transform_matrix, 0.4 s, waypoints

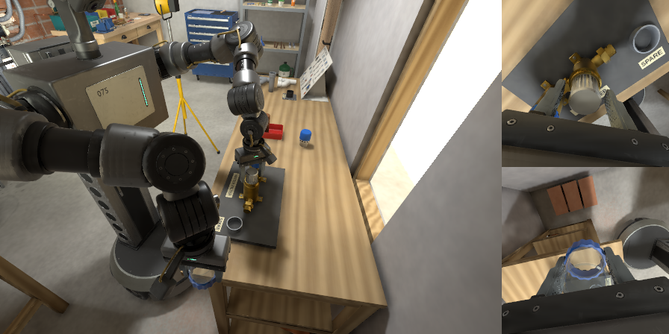R 590 -325 216, 0 0 -100, -97 -23 0, 58. L 549 61 139, 0 0 -100, -68 -73 0, 62. Base. Camera 742 -485 692, -26 70 -66, 93 37 4
right matrix: 0.226 -0.974 0.001 0.590 -0.974 -0.226 0.002 -0.325 -0.001 -0.001 -1.000 0.216; gripper: 0.058
left matrix: 0.733 -0.680 -0.002 0.549 -0.680 -0.733 0.000 0.061 -0.001 0.001 -1.000 0.139; gripper: 0.062
base: 0.000 0.000 0.000

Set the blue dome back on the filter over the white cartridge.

right matrix: 0.406 -0.914 0.000 0.580 -0.914 -0.406 0.001 -0.229 -0.001 0.000 -1.000 0.211; gripper: 0.047
left matrix: 0.733 -0.681 0.000 0.552 -0.681 -0.733 -0.001 0.079 0.001 0.001 -1.000 0.215
